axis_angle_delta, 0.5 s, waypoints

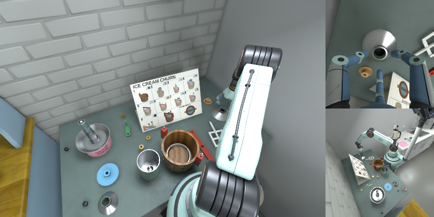R 265 -552 89, 0 1 -100, 11 99 1, 60, tips 0 -38 146, 33 19 147, -33 19 146. Base. Camera 29 162 804, 50 -40 -77, -62 -79 0

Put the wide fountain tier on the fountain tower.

position: 0.1 0.0 -2.5; rotation: -0.26 -0.01 -0.97 1.4; gripper: 6.0; thumb: 0.0 0.0 0.0; index: 0.0 0.0 0.0; middle: 0.0 0.0 0.0
base: 0.0 0.0 0.0
